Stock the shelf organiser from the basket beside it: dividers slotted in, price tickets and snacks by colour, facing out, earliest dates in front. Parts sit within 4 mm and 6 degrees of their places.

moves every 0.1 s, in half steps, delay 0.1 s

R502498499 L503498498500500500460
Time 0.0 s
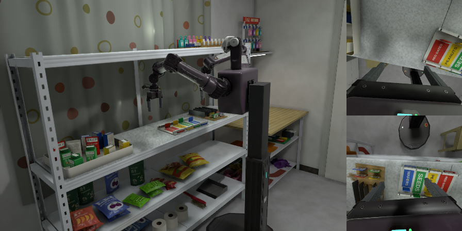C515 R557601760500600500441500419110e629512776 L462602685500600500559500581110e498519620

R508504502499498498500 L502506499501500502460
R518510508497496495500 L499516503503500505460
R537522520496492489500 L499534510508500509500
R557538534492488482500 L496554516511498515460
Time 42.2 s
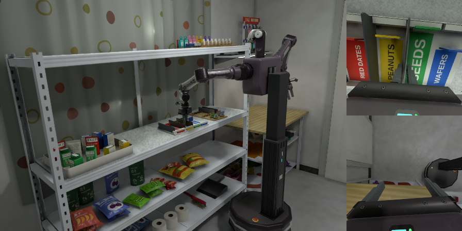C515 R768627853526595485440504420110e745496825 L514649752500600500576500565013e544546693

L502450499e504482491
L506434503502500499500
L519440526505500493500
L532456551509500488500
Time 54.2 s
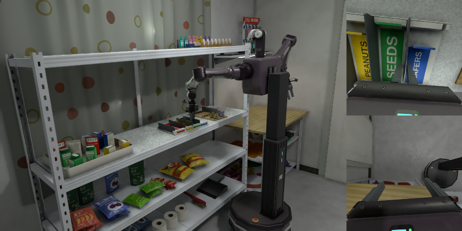C515 R768627853526595485440504420110e745496825 L529647765500600499575500566013e542545700

L506434506503500498500
L518440527508500493500
L532456551510500490500
L541476571508500493500e489486548
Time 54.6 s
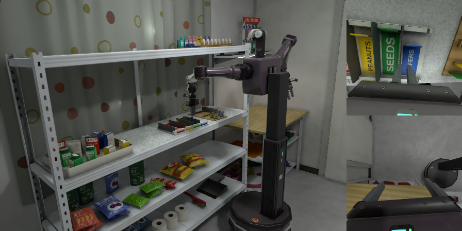C515 R768627853526595485440504420110e745496825 L532635769504600503575495566013e543543698

L546492584503498501500e485486571
L550500591501498506500e487494586
L551500588501500506500e493496587
L553498587500500504500
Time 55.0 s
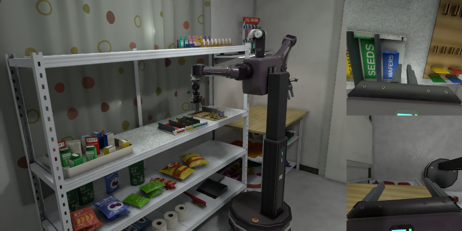C515 R768627854526595485440504420110e745496825 L542633788503600506575494566013e540541712

L553498585
L552500586
L550500587
L552500586e525498592
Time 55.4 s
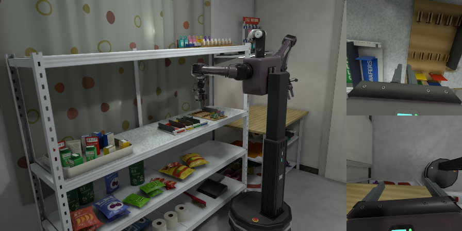C515 R768627853526595485440504420110e745496825 L553633808501600505575496566013e541541733

L550498587
L549496585
L551498584502498499500
L549500585
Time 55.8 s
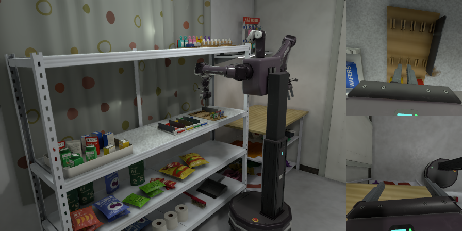C515 R768627854526595485440504420110e744496824 L565633828501600505575496566013e548541753

L549502585e565504589
L544508576497500502500
L537518560495500503500
L522524534494500501500
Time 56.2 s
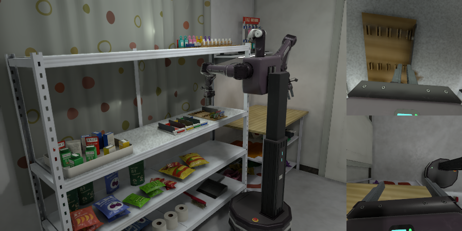C515 R768627854526595485440504420110e745495825 L575635847501600503574497567013e562543772

L507520512494500501500
L499512498
hold
hold
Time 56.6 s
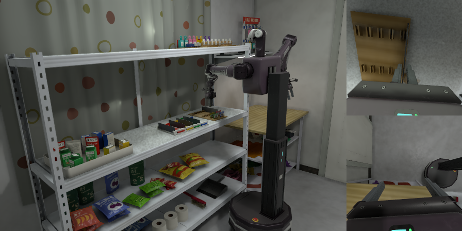C515 R768627854526595485440504420110e745495825 L577638850500600499574500567013e571546780

hold
hold
hold
hold
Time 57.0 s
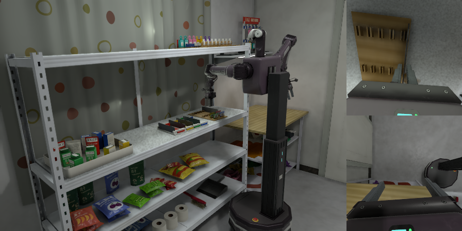C515 R768627854526595485440504420110e745495825 L577638850500600500574500567013e571546780

L502508496
L502520496
L502534496
L501540497
